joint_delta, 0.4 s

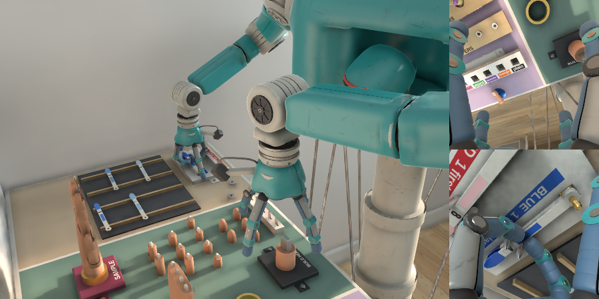R joints -48 47 15 110 51 -69 11, 79 -567 16, -2 -3 -100, 94 -35 0, 5, tips 0 -9 111, 87 0 116, 0 9 111, -88 0 115. L joints 85 14 -81 94 -97 82 6, 350 -46 211, 0 0 -100, 0 -100 0, 126, tips 0 73 123, 73 0 123, 0 -73 123, -73 0 123. Torso joints 574. Base. Camera 817 310 666, -62 -62 -47, -69 72 -4

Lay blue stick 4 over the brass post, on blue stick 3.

R501500499499500500500499t500499500i502500500m500500500r500500500 B500500500
